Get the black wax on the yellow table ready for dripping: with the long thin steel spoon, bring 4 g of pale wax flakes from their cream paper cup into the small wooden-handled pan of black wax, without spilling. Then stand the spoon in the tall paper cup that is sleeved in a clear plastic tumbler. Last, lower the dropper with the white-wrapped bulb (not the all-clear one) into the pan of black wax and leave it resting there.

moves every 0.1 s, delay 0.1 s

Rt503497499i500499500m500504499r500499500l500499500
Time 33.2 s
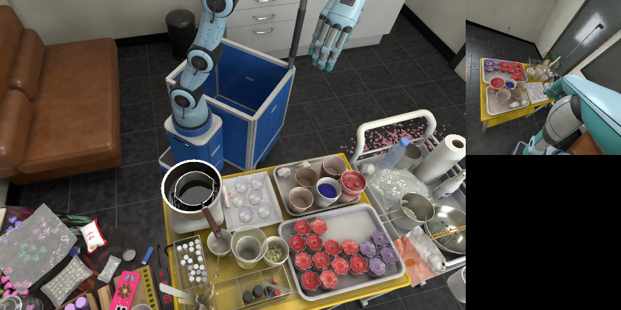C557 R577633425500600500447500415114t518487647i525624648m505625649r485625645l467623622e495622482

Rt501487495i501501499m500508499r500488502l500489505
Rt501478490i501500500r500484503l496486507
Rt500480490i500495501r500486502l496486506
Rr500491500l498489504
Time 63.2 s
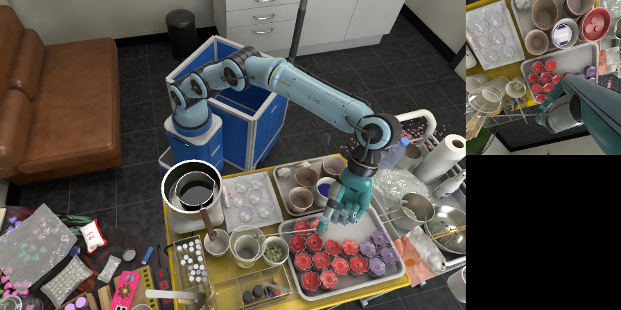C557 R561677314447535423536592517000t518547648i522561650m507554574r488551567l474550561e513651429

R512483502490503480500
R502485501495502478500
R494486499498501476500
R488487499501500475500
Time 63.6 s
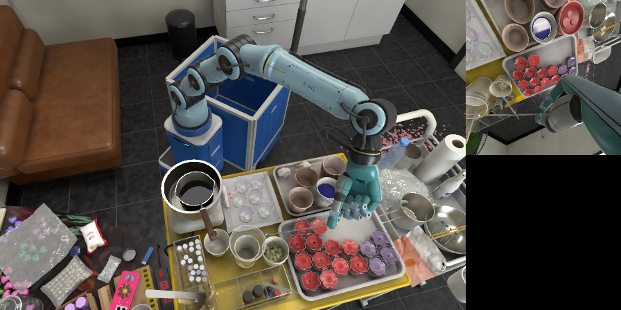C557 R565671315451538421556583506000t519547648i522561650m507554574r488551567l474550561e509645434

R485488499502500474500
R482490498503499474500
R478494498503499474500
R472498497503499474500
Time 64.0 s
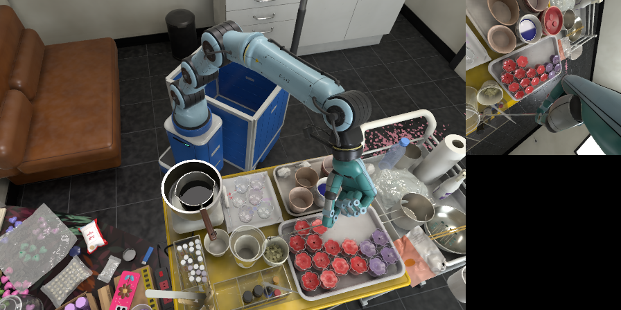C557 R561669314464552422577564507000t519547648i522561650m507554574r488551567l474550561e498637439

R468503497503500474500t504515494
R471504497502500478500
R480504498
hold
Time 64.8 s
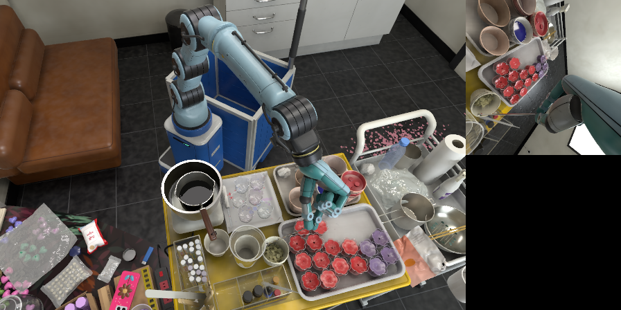C557 R552670313481562424592538509000t519547647i522561650m507554574r488551567l474550561e482628445

hold
R493510499499500492500
R487520499498500484500
R483526499498501480500
R485526499498501481500
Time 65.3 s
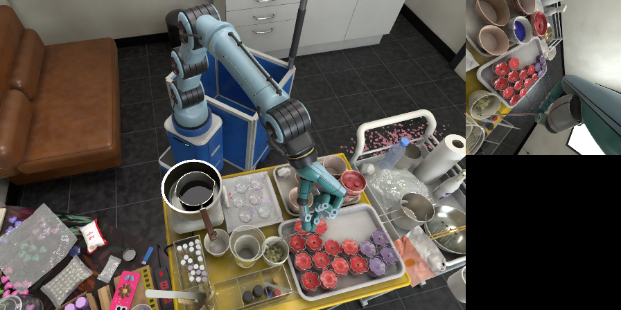C557 R551673313486563424594532509000t519547647i522561650m507554574r488551567l474550561e480627447

R490522499498501486500
R495517499
R501512500
R504510501499500501500
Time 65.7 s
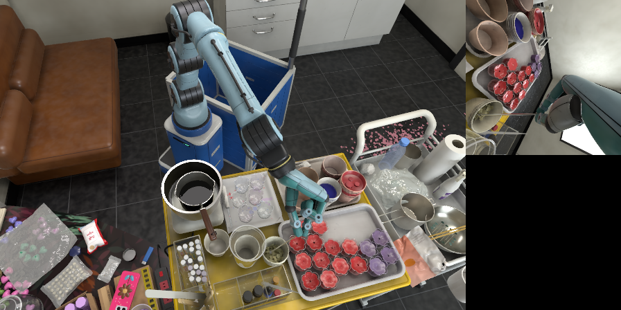C557 R548680313496563423599515507000t519547647i522561650m507554574r488551567l474550561e475625450

R506509501
R506508501500500503500
R507508501500500503500t505515495
R507508501500500503500
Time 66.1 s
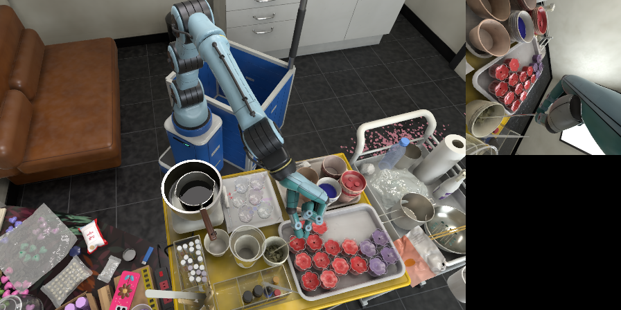C557 R549683313495563422598517507000t519547647i522561650m507554574r488551567l474550561e475626450

R507507501499500504500
R507506501499500505500
R507505501499500506500
R508505501500500506500
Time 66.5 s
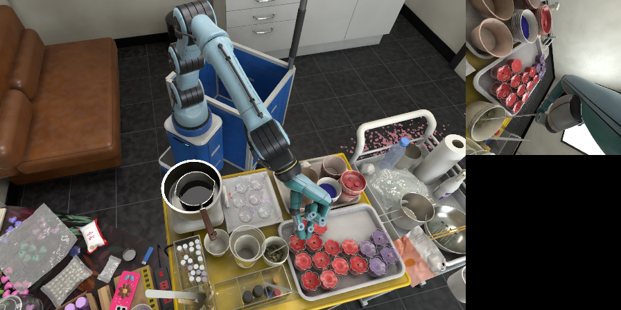C557 R551686313492562422598521507000t520547648i522561650m507554574r488551567l474550561e477626449

R508505501500500507500
R508506501499500507500
R508506501499500507500
R508505501499501507500
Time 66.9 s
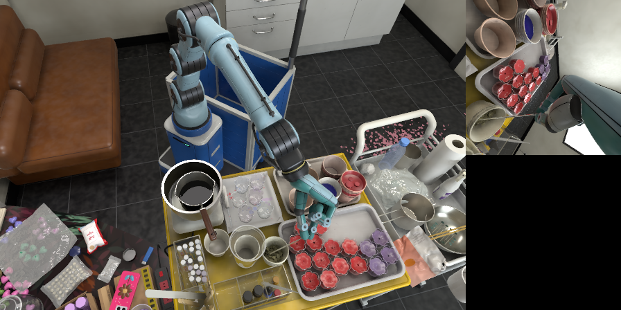C557 R553687313488561421596528507000t520547648i522561650m507554574r488551567l474550561e480627448

R508505501499500507500
R508505501499500508500
R509506501499500508500
R509505501499500509500
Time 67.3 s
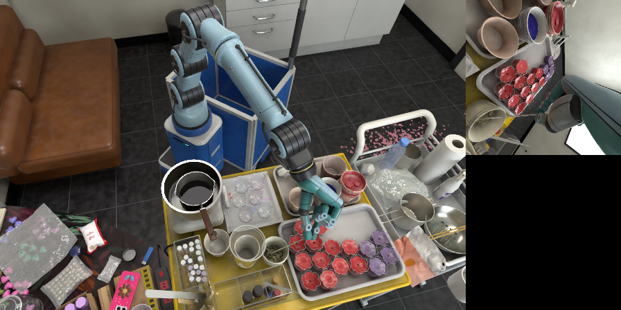C557 R556689314483559421593536506000t520547648i522561650m507554574r488551567l474550561e483628447

R508505501499500510500
R509505501499500510500
R510506501499501511500
R510506501499501512500
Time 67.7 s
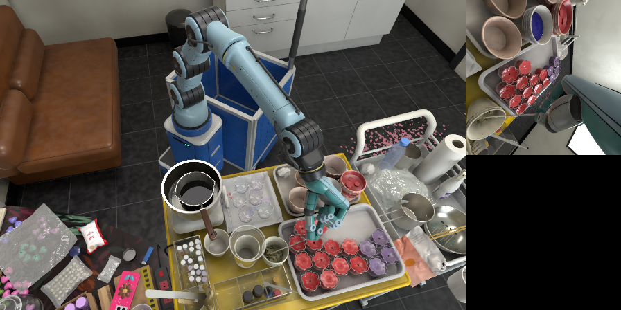C557 R558691314477556420589546506000t520547648i522561650m507554574r488551567l474550561e486630445

R512505501498500514500
R514506502498500515500
R517506502498500519500
R519504503498500522500
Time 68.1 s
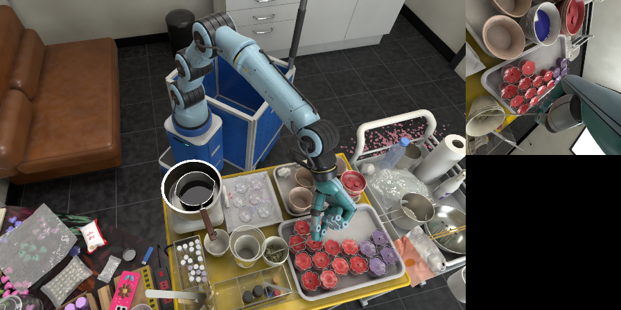C557 R562693314469550419581558505000t520547648i522561650m507554574r488551567l474550561e492633443

R519496502498501521500
R517486502498501517500
R511485502
R506490501499500505500
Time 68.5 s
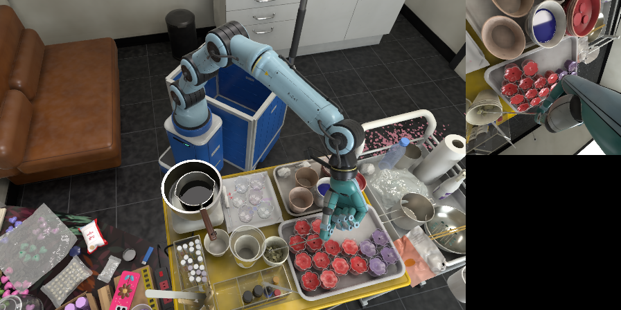C557 R567691315459541418566575504000t520547648i522561650m507554574r488551567l474550561e502638440

hold
hold
R500500500
hold
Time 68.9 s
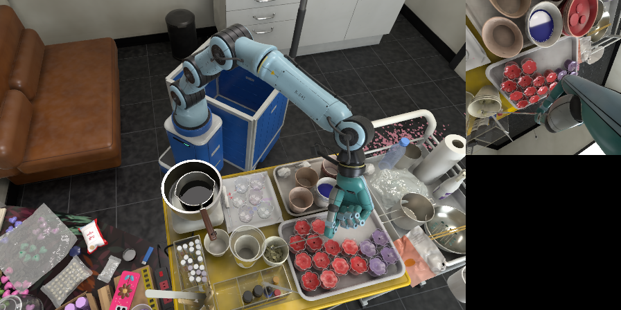C557 R568689315457538418563578503000t520547648i522561650m507554574r488551567l474550561e504640439

hold
hold
R504486500500500503500
R508472500500500505500
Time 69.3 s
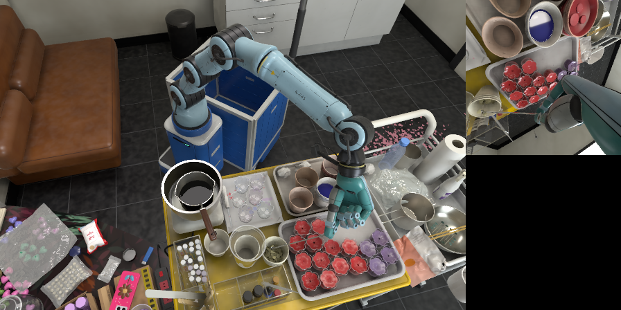C557 R568689315457538418563578503000t520547648i522561650m507554574r488551567l474550561e504640439

R512460501499500507500
R511459501499500507500
R509470501
hold
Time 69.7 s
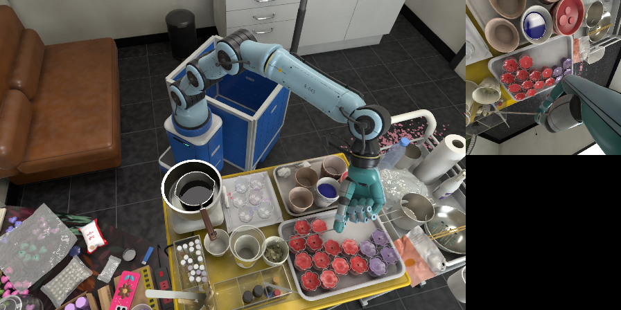C557 R572677315455535418557582503000t520547648i522561650m507554574r488551567l474550561e508643437

hold
R500498500
hold
hold
hold
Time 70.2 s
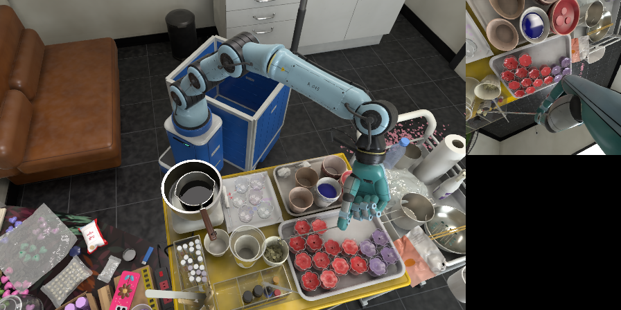C557 R573674315454534418556583503000t520547648i522561650m507554574r488551567l474550561e510644436

R487494516500500499500
R474488531500500498500
R463481545500500497500
R459480549501500496500
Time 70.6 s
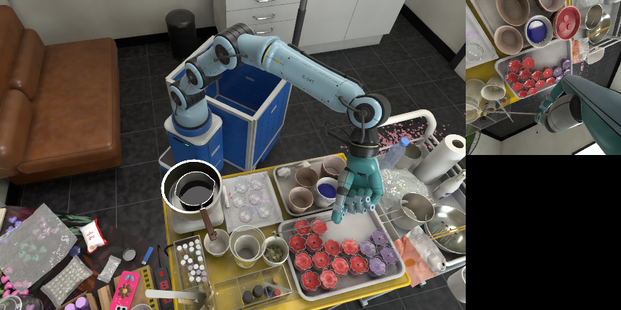C557 R568672321455534418557582502000t520547648i522561650m507554574r488551567l474550561e506640440

R458482550501500496500
R457481550501501496500
R458481550501501496500
R458481549502501495500
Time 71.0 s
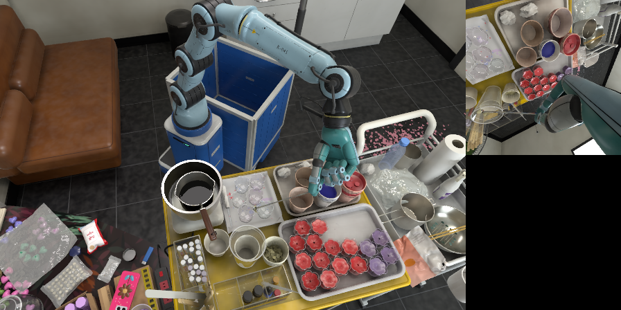C557 R554666337456536418560580502000t520547648i522561650m507554574r488551567l474550561e490626457

R455481544502500494500
R451482536502500493500
R446483523502500492500
R441484511502501490500
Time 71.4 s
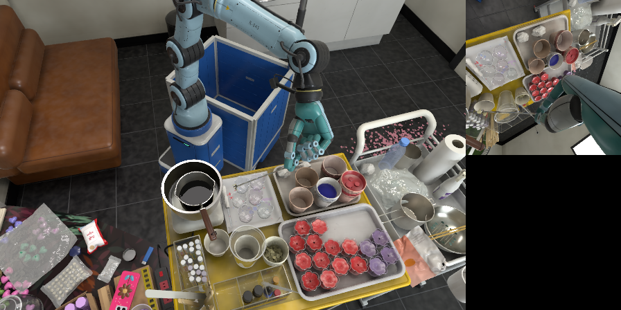C557 R540660350459539418566575503000t520547648i522561650m507554574r488551567l474550561e475619472

R437485502502501488500
R434485498501501485500
R434486497500500481500
R434487498500500476500
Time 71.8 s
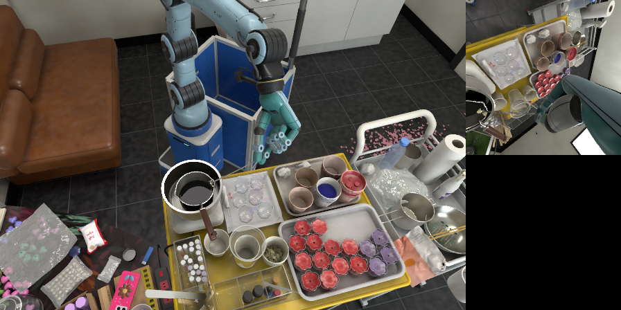C557 R520656351465546419576565504000t520547648i522561650m507554574r488551567l474550561e462616483

R437488499499501471500
R441488501498501468500
R444487502496502466500
R447486503496502465500
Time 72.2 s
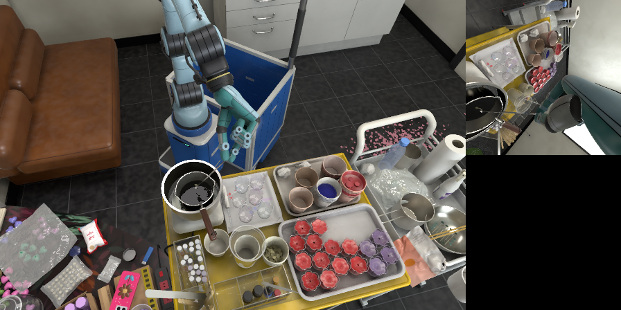C557 R500653351481555419592538504000t520547648i522561650m507554574r488551567l474550561e453615496

R447487504496502464500e505499526
R446489504496502463500
R443493504495502461500
R441498504495502460500
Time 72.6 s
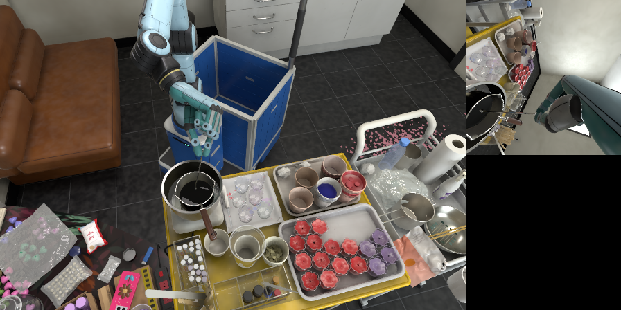C557 R484649353502556417600498502000t520547648i522561650m507554574r488551567l474550561e454615506

R440505504495502459500
R440511504495502458500
R444514504495502461500
R460511503496502472500
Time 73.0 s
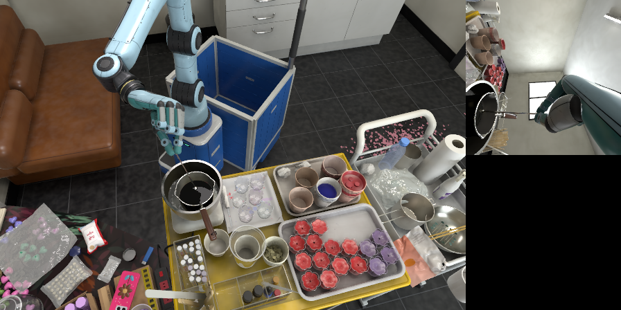C557 R466651354524545414589454501000t520547648i522561650m507554574r488551567l474550561e457615503

hold
hold
hold
R501501500
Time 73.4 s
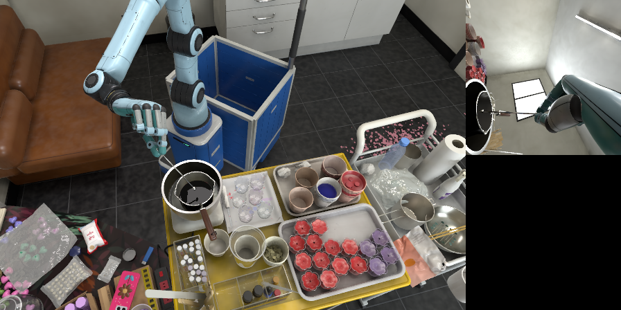C557 R458652355531538413579438501000t520547648i522561650m507554574r488551567l474550561e456615498

hold
R510496497502498507500
R524489491505496517500
R537483486508493526500
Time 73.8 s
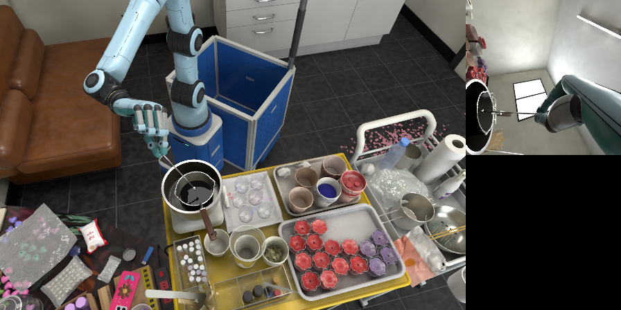C557 R460652354530540413581441501000t520547648i522561650m507554574r488551567l474550561e456615498

R543480484510492531500
R547478485509493533500
R551479487508494534500
R556480492505496533500
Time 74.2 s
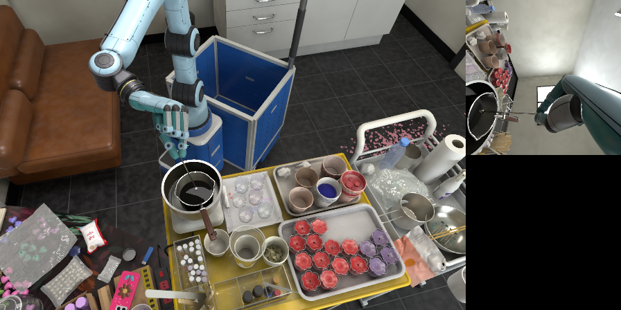C557 R474647350521557421596471504000t520547648i522561650m507554574r488551567l474550561e455615497

R562482497503497532500
R567485502500499528500
R570489505498499523500
R572493507497500518500
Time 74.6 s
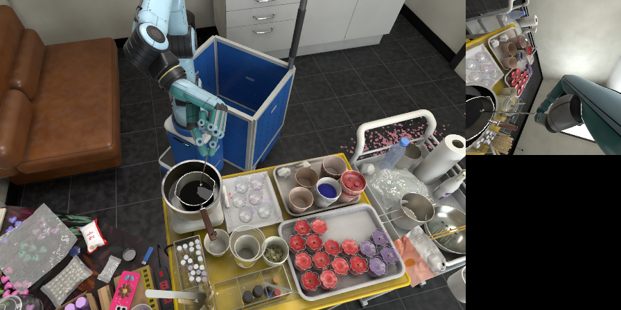C557 R493643348502564423600506507000t520547648i522561650m507554574r488551567l474550561e454614495

R572498508498500513500
R571502503498500509500
R566505496499499506500
R560508483499499504500
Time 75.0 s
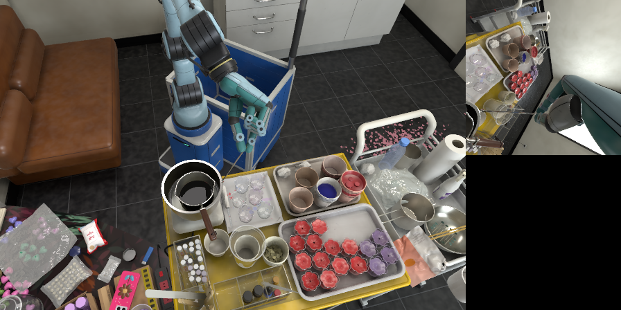C557 R515642350491562422598521506000t521547648i522561650m507554574r488551567l474550561e455614492

R553512469500499503500
R548514457499499502500
R544515449499499502500
R543515446
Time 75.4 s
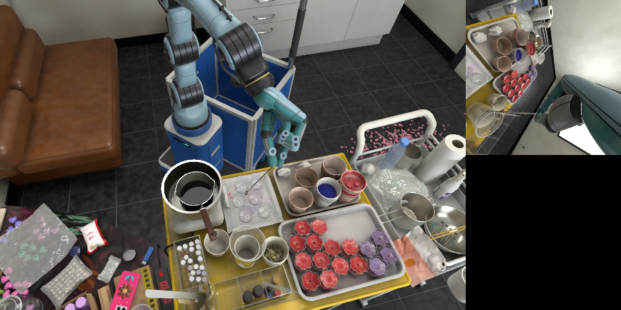C557 R532645340489562422597525507000t521547648i522561650m507554574r488551567l474550561e461616479

R541515445
R539518447499500501500
R536521450
R527529459
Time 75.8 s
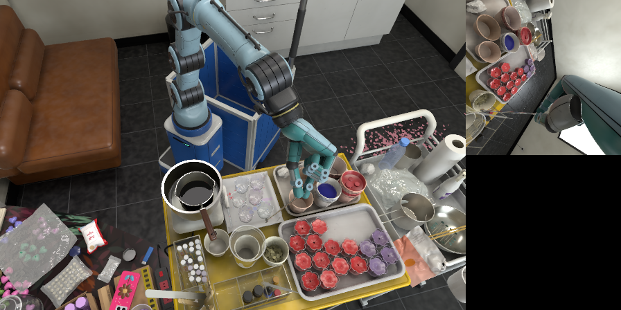C557 R545651322488561422596527507000t521547648i522561650m507554574r488551567l474550561e472621459

R517538470
R506545482
R498550490499499498500
R492548496500499496500
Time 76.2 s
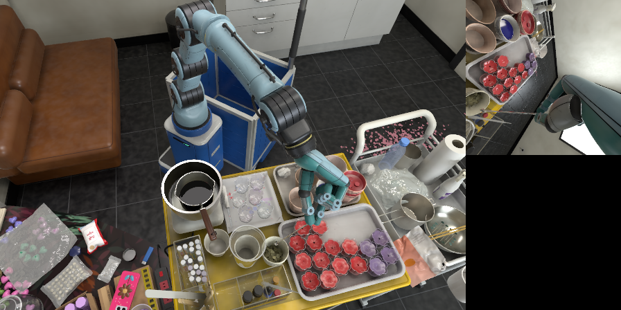C557 R551663313488561422596527506000t521547648i522561650m507554574r488551567l474550561e479626449

R488544498500500493500
R489536499501500493500
R492528499500500494500
R497521500
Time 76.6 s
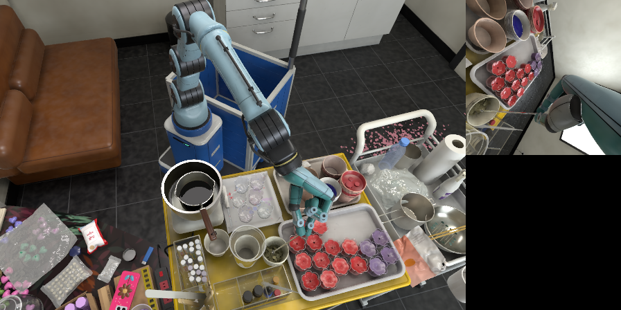C557 R548677312492562422598521507000t521547648i522561650m507554574r488551567l474550561e476625449

R501515500500500500500
R505511501
R506510501500500503500
R506509501500500503500
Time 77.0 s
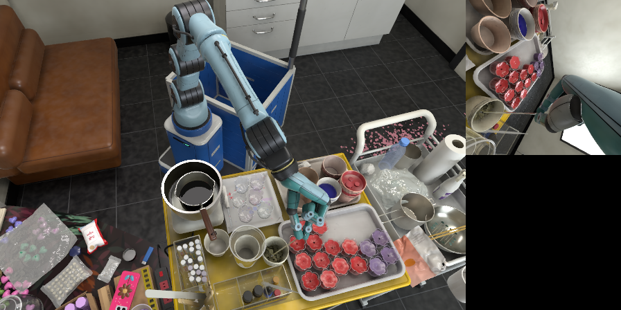C557 R549682312493562422598520507000t520547648i522561650m507554574r488551567l474550561e476626449

R506508501500500503500
R507508501500500503500
R508507501500500504500
R508507501499500505500
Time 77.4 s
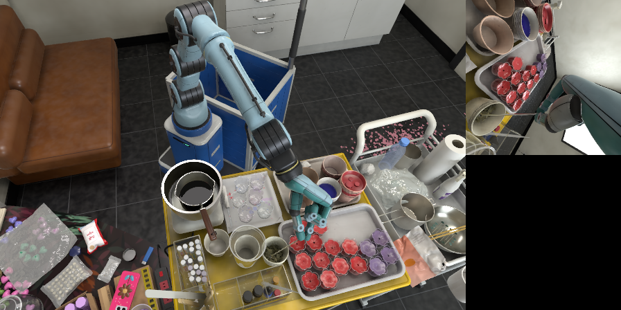C557 R550685312491562422597523507000t520547648i522561650m507554574r488551567l474550561e478626448

R508506501499500506500t505515494
R508506501499500506500
R508505501499500507500
R508505501499500507500
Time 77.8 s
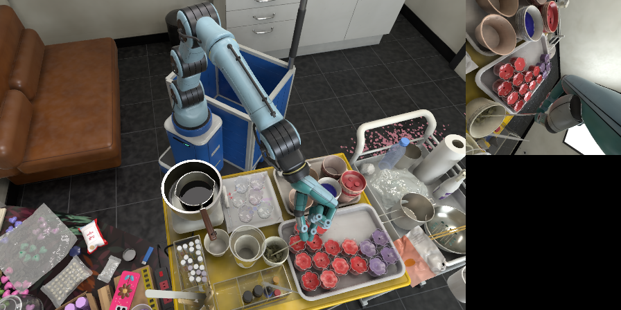C557 R553687312487560421595530507000t520547647i522561650m507554574r488551567l474550561e480627447

R508505501499500507500
R508506501500500507500
R509506501500500508500
R509505501499500508500
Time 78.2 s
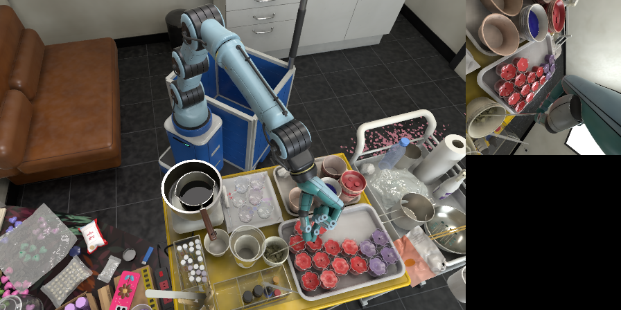C557 R555689312482558421593537507000t521547647i522561650m507554574r488551567l474550561e483628446

R509505501499500509500
R508505501499500509500
R509506501499500510500
R510505501498500511500
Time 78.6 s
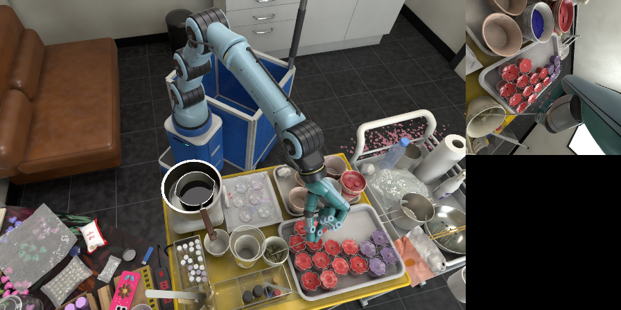C557 R558690313476556420588547506000t521547647i522561650m507554574r488551567l474550561e486630445

R510505501498501512500
R512506502499501513500
R513506502499500514500
R515506502498500517500
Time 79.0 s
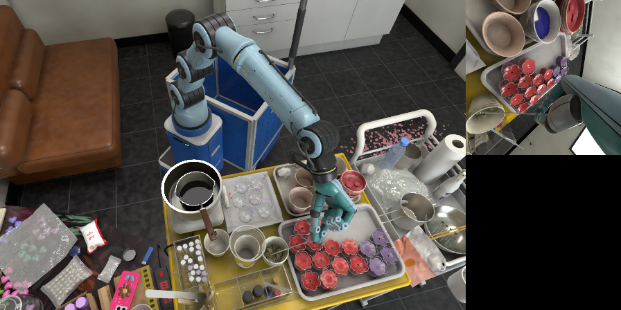C557 R561692313469551420581558505000t521547647i522561650m507554574r488551567l474550561e491632443

R519507502497500522500
R520500502497500522500
R519490503498501520500
R514485502498501514500
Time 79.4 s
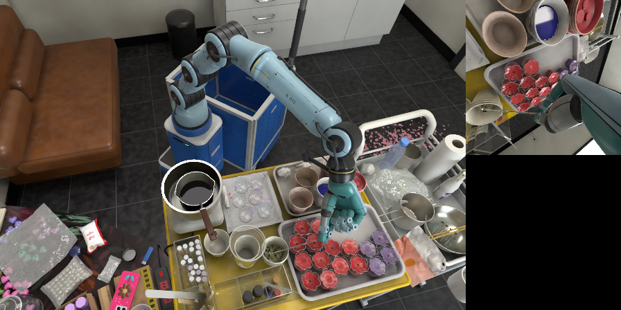C557 R566693314459541418566575504000t521547647i522561650m507554574r488551567l474550561e500638439

R508488502
hold
hold
R500499500
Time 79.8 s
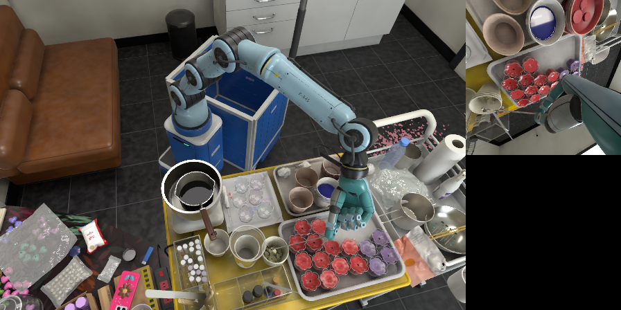C557 R569689314455536418559581503000t521547647i522561650m507554574r488551567l474550561e506641438

hold
hold
R503481501500500502500
R506463504500499503500
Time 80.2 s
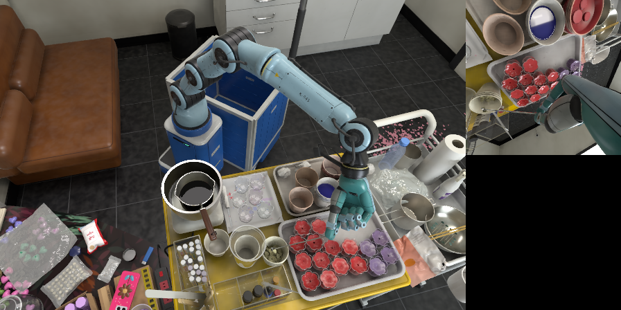C557 R569689314455535418559581502000t521547647i522561650m507554574r488551567l474550561e506641438

R503452511
R495454519500499502500
R483463530500500501500
R472470540500500500500
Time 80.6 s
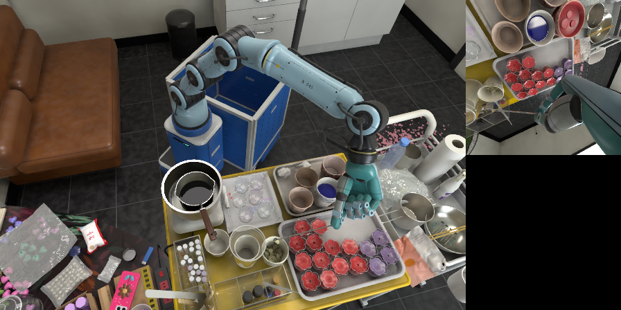C557 R569675318455534417557582503000t521547647i522561650m507554574r488551567l474550561e506641439

R463476547500500498500
R459479551500500497500t503515495
R457482553
R457482553501501497500
